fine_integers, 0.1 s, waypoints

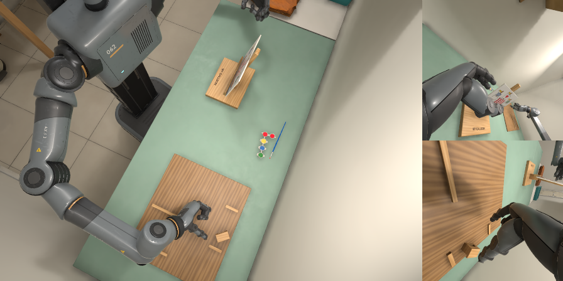R 669 -295 844, 74 14 -66, -44 83 -33, 54, tips 17 -2 125, 28 93 126, 6 44 74, -13 40 66. L 349 396 971, 21 -97 7, -96 -20 19, 50, tips 17 -13 124, 27 -80 125, 6 -79 125, -13 -40 66. Camera 636 -241 1654, -15 21 -97, 79 61 1
66890,-29531,84390,-7126,21760,-1419,5362,1684,-157,12502,2777,9326,12634,560,4382,7421,-1310,4004,6624,34851,39574,97087,13712,-9078,12605,4970,1685,-1341,12389,2653,-7972,12483,560,-7949,12505,-1309,-4001,6645

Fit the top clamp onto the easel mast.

67415,-28857,84590,-8849,21103,-2235,5619,1691,-373,12458,2818,9478,12536,560,4391,7401,-1311,4009,6663,34806,39592,97007,13810,-9019,12510,4971,1669,-1358,12388,2694,-7941,12483,560,-7957,12501,-1334,-4063,6591
